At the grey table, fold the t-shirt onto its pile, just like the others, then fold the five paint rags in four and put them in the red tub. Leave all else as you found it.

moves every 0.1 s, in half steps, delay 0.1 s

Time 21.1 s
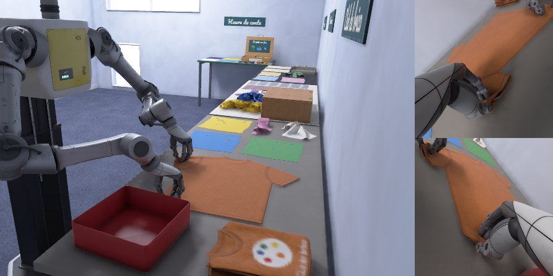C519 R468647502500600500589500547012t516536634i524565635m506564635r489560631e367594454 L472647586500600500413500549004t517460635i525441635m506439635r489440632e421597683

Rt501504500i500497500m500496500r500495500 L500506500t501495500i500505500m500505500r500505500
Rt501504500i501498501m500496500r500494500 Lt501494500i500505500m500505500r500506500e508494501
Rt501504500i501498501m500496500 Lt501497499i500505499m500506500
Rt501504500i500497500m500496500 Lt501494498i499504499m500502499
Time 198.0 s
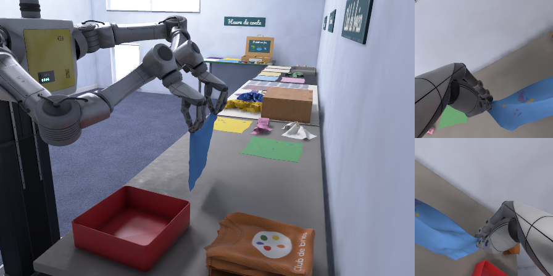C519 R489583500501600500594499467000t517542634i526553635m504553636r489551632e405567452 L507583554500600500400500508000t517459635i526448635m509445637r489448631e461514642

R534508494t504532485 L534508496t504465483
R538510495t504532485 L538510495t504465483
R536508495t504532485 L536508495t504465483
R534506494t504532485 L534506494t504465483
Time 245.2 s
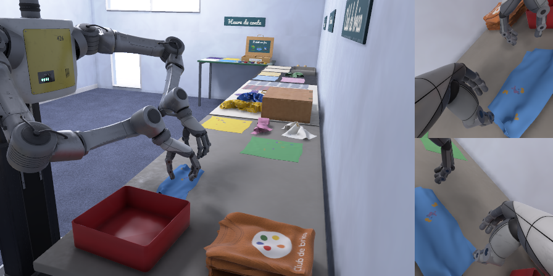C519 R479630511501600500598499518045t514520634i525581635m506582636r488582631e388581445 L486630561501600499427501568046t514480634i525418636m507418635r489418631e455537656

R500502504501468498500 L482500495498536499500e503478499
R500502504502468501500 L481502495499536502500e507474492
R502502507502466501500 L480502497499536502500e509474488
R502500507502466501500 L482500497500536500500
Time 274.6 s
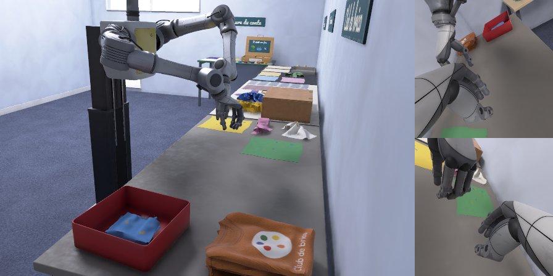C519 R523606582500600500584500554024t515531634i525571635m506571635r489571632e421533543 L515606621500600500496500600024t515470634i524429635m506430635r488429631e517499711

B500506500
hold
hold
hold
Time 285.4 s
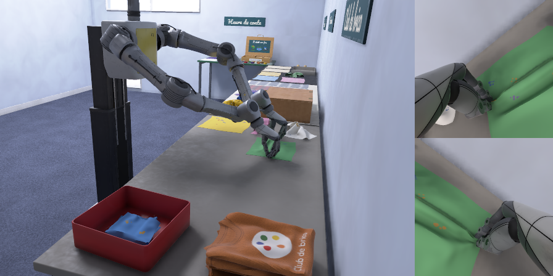C519 R574647609501600499594499467000t517543635i527554636m506557636r489551631e466576594 L594647665501600499406501534000t517460634i526448635m504449635r489449631e524547731

R498488499t504534484 L499486504t504466484
R497480501t504534484e505484491 L497480503t504466484
R496478500t504534484e505484493 L495478502t504466484
R496478500t504533484e504486495 L495478502t504466484
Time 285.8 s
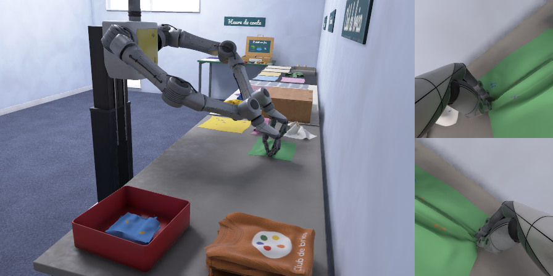C519 R574644608501600499594499467000t517543635i527555636m506557636r489551631e466574592 L594644665501600499406501534000t517460634i526448635m504449635r489449631e525543733

R497470501t504533484e505484493 L497468503t504466484
R499458502t504533484e506478489 L497458501t504466484
R498450499t504533484e506474485 L497452501t504466484
R497450501t504533484e507474488 L497452503t504466484
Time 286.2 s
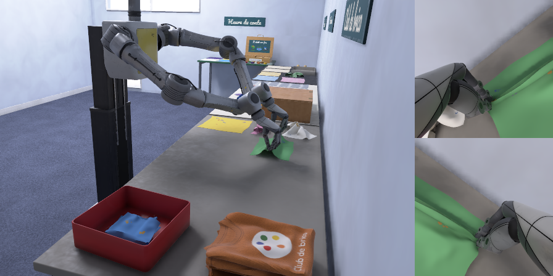C519 R574637609501600499594499466000t517543635i527555636m506557636r489551631e465572589 L594637665501600499406501534000t517460634i526448635m504449635r489449631e526538735

R497452501t504533484e506474489 L497452501t504466484
R497452501t504533484e508474490 L497452501t504466484
R497450501500500500500t504533484e508474490 L497452503t504466484
R498452499t504533484e507474492 L497452503t504466484
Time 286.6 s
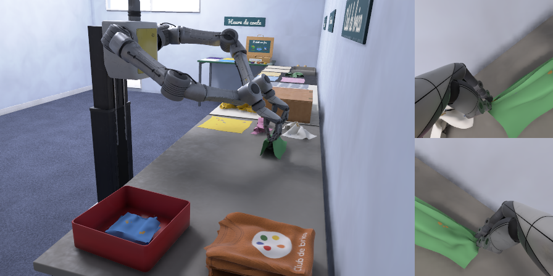C519 R574626609501600499594499466000t517543635i527555636m506557636r489551631e466567585 L594626665501600499406501534000t517460634i526448635m504449635r489449631e527528737

R495454502t504533484e505476491 L492452503t504466484
R492454503500498500500t504533484e504476489 L488454504502498501500t504466484
R490452503t504533484 L486454503t504466484
R490456505500498500500t504533484 L483456504500498500500t504466484e497458501
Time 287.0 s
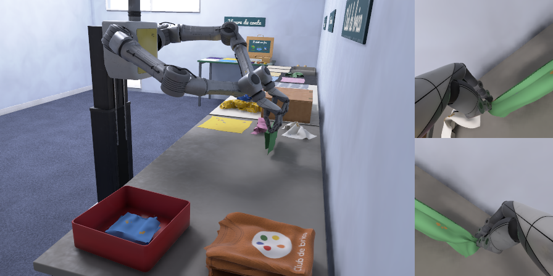C519 R573616609501600499594498467000t517543635i527555636m506557636r489551631e466562582 L593615666501600500406501533000t517460634i526448635m504449635r489449631e527519739

R481466506t504533484 L476468508t504466484e497464507
R470476510t504533484 L470476512t504466484
R465482513t504533484 L465482513t504466484
R465482513t504533484 L465482513t504466484
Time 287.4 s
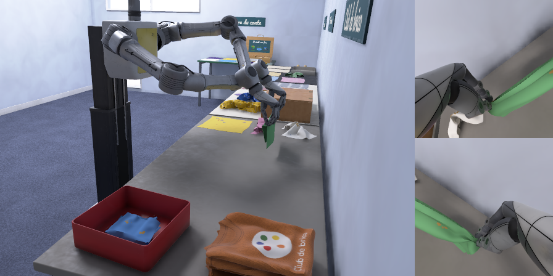C519 R568608611502600499595498467000t517543635i527555636m506557636r489551631e463559577 L587608668502600499405502532000t517460634i526448635m504449635r489449631e527510744

R465482513t504533484 L463484512t504466484
R468484511t504533484 L467484513t504466484
R479490509t504533484 L479490509t504466484
R492498503t504533484 Lt504466484
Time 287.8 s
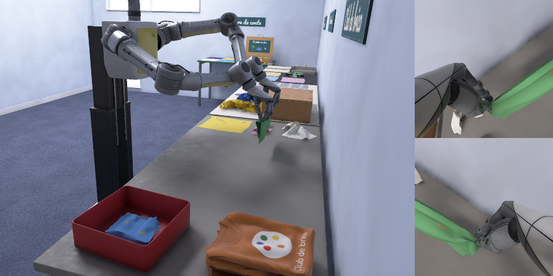C519 R562605613502600499595498468000t517543635i527555636m506557636r489551631e461559574 L581605670502600499405502532000t517460634i526448635m504449635r489449631e526507748

R498502499t504533484 Lt504466484
Rt504533484 L498502499t504466484
Rt504533484 Lt504466484
Rt504533484 Lt504466484
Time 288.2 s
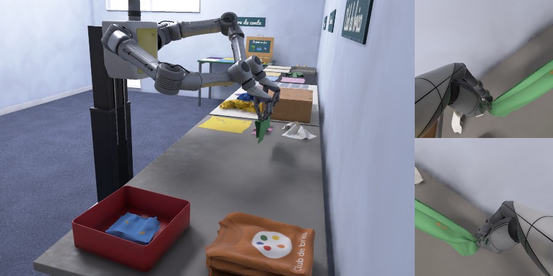C519 R562605613501600499595499468000t517543635i527555636m506557636r489551631e460558574 L581605670501600499405501532000t517460634i526448635m504449635r489449631e526507748

R495498502t504533484 L495500502t504466484
Rt504533484 Lt504466484
Rt504533484 L497500501t504466484
Rt504533484 Lt504466484
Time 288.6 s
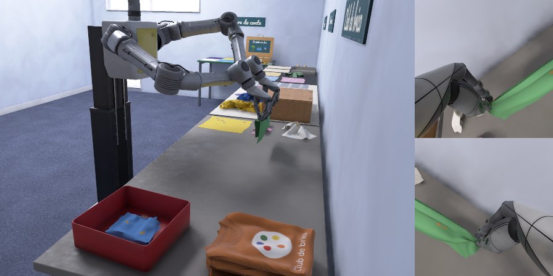C519 R562604613501600499595499468000t517543635i527555636m506557636r489551631e460558574 L581604670501600499405501532000t517460634i526448635m504449635r489449631e526506748

Rt504533484 Lt504466484
Rt504533484 Lt504466484
Rt504533484 Lt504466484
Rt504533484 Lt504466484
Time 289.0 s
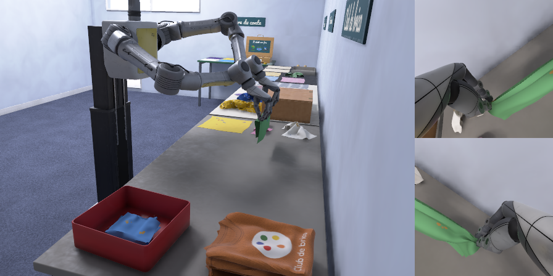C519 R562605613501600499595499468000t517543635i527555636m506557636r489551631e460558574 L581604670501600499405501532000t517460634i526448635m504449635r489449631e526506748

Rt504533484 Lt504466484
Rt504533484 Lt504466484
Rt504533484 Lt504466484
Rt504533484 Lt504466484
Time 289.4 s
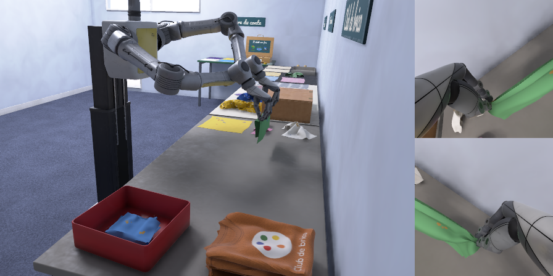C519 R562605613501600499595499468000t517543635i527555636m506557636r489551631e460558574 L581604670501600499405501532000t517460634i526448635m504449635r489449631e526506748

Rt504533484 Lt504466484
Rt504533484 Lt504466484
R490498509t504533484 L490500509t504466484
R475494527t504533484 L475496527t504466484e497486520
R463492542t504533484 L462492543t504466484
R458490548t504533484e503500503 L459490551t504466484
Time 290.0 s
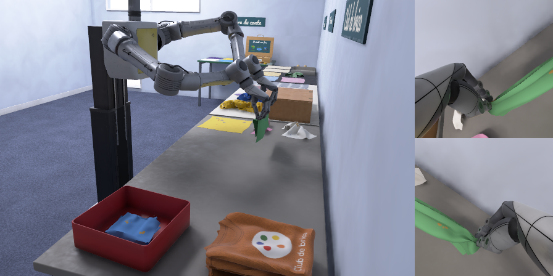C519 R557603618502600499595498468000t517543635i527555636m506557636r489551631e459559573 L577603674501600499405502532000t517460634i526448635m504449635r489449631e525504754

R460492549t504533484e505498504 L460492549t504466484
R461494547t504533484 L462494550t504466484
R461494547t504533484 L461494547t504466484
R461492545t504533484 L461492547t504466484
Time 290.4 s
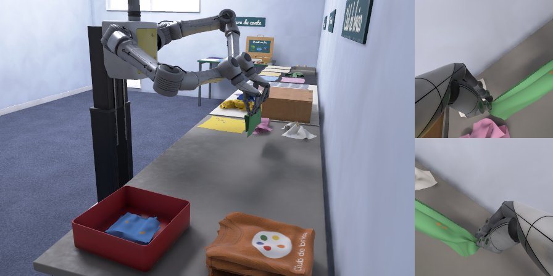C519 R550602627502600499595498468000t517543635i527555636m506557636r489551631e459560574 L570602684502600499405502532000t517460634i526448635m504449635r489449631e524502762

R461492547t504533484 L461492547t504466484e487482540
R461492547t504533484 L461492547t504466484
R468492539t504533484 L467494537t504466484
R482496519t504533484 L482498519t504466484
